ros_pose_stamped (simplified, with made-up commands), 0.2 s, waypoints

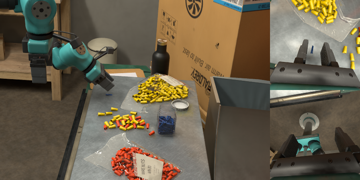R 554 -260 322, 0 0 -100, 0 -100 0, 94. L 731 152 56, 71 5 -70, 8 -100 0, 35. Camera 764 -1351 893, 4 87 -50, 100 -2 5
right_pose: {position: {x: 0.5536, y: -0.2598, z: 0.3217}, orientation: {x: 1.000, y: 0.000, z: 0.000, w: 0.000}}
right_gripper: {position: 0.0940}
left_pose: {position: {x: 0.7308, y: 0.1516, z: 0.0563}, orientation: {x: -0.922, y: -0.037, z: -0.385, w: 0.014}}
left_gripper: {position: 0.0346}

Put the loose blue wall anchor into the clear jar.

right_pose: {position: {x: 0.5536, y: -0.2599, z: 0.3217}, orientation: {x: 1.000, y: 0.000, z: 0.000, w: 0.000}}
left_pose: {position: {x: 0.7405, y: 0.1524, z: 0.0253}, orientation: {x: -0.922, y: -0.037, z: -0.386, w: 0.014}}
